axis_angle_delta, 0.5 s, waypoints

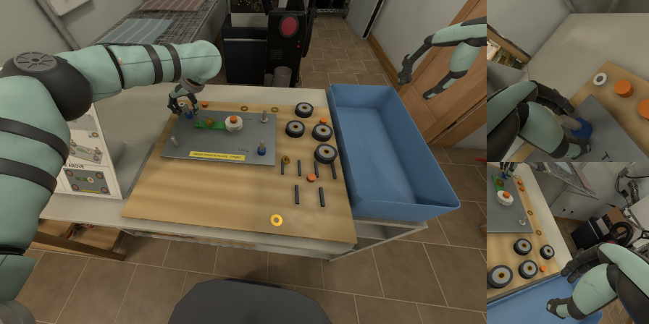R 527 -252 244, 0 0 -100, 87 50 0, 34, tips 12 16 105, 18 62 105, 3 62 105. L 647 263 49, 2 0 -100, -1 -100 0, 40, tips 13 -13 105, 18 -66 106, 3 -66 105. Base. Head 7 42. Camera 196 10 444, 56 9 -82, 12 -99 -3

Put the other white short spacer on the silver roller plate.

right position: -0.1 0.0 0.0; thumb: 0.0 0.0 0.0; index: 0.0 -0.1 0.0; middle: 0.0 0.0 0.0
left position: 3.7 2.7 4.4; rotation: -0.02 0.10 -0.99 5.3; thumb: 0.0 0.0 0.0; index: 0.0 0.0 0.0; middle: 0.0 0.0 0.0
base: 0.0 0.0 0.0
